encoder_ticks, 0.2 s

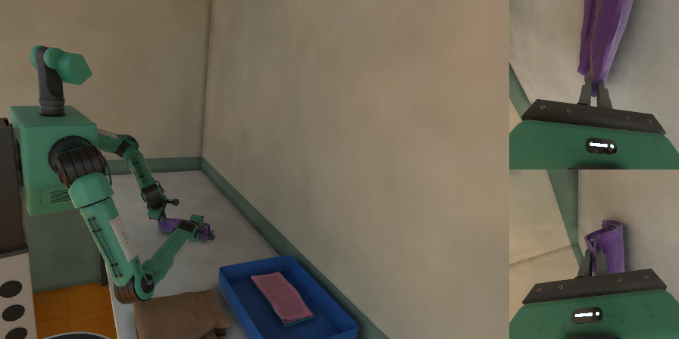R joints 14 23 -38 98 -145 26 82, 620 -45 79, 69 62 -37, -28 -24 -93, 8. L joints 68 21 -107 110 38 -101 47, 497 98 81, 43 37 -82, -62 -54 -57, 11. Torso joints 743. Base. Camera -173 -1333 889, 61 73 -32, 79 -61 11
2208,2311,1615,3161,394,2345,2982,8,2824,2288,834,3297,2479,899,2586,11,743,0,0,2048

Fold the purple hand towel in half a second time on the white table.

2209,2310,1616,3161,392,2349,2983,6,2824,2288,834,3297,2479,899,2586,7,743,0,0,2048
